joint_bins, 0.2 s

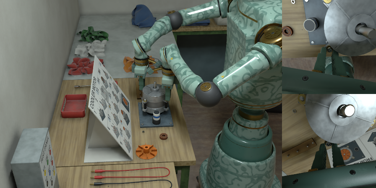R joints 82 9 -85 67 108 -105 -73, 541 -28 115, -1 1 -100, 26 96 1, 14. L joints 69 24 -75 104 107 -122 101, 432 73 117, 1 0 -100, -27 -96 0, 14. Torso joints 329. Base. Camera 634 1358 946, -5 -84 -53, -100 7 -1

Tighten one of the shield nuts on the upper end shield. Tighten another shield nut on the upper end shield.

129 128 126 128 129 129 143 17 127 128 129 128 129 127 115 16 128 128 128 128
